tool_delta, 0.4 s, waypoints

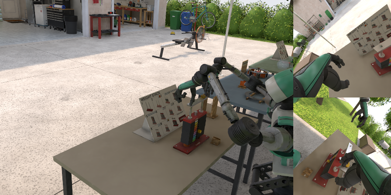R 432 586 1597, -2 100 0, -64 -1 -77, 43, tips 15 16 125, 24 78 126, 7 72 124, -10 40 66, -21 39 60. L 229 525 1293, 0 100 1, 82 1 -58, 48, tips 15 -15 124, 24 -78 126, 6 -78 125, -10 -41 66, -21 -39 60. Base. Camera 907, 2 37 93, 100 -5 0

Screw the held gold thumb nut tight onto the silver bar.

R500513504501500500508t500501499i500500500m500517503r500500499l500500500 L500499501499501500499t500501500i500500500m500500500r500500500l500500500 B500500500
